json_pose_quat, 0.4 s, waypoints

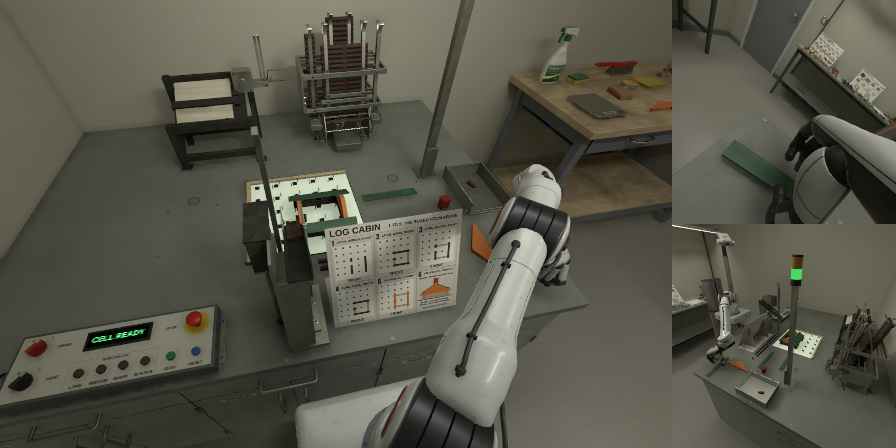R 433 -567 829, 0 1 -100, -99 -13 -1, 26, tips 24 33 155, 24 99 157, 9 62 106, -14 57 93, -31 55 85. Base. Head -12 47. Camera 19 137 1642, 67 -14 -73, -21 -98 0
{"arm": {"position": [0.433, -0.567, 0.829], "rotation": [0.004, -0.750, 0.661, 0.000], "gripper": 0.026, "thumb": [0.024, 0.033, 0.155], "index": [0.024, 0.099, 0.157], "middle": [0.009, 0.062, 0.106], "ring": [-0.014, 0.057, 0.093], "little": [-0.031, 0.055, 0.085]}, "base": [0.000, 0.000, 0.000], "head": [-0.208, 0.821]}

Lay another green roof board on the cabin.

{"arm": {"position": [0.433, -0.567, 0.828], "rotation": [0.000, -0.751, 0.660, 0.001], "index": [0.023, 0.100, 0.156], "middle": [0.009, 0.062, 0.105], "little": [-0.030, 0.056, 0.084]}, "head": [-0.205, 0.819]}
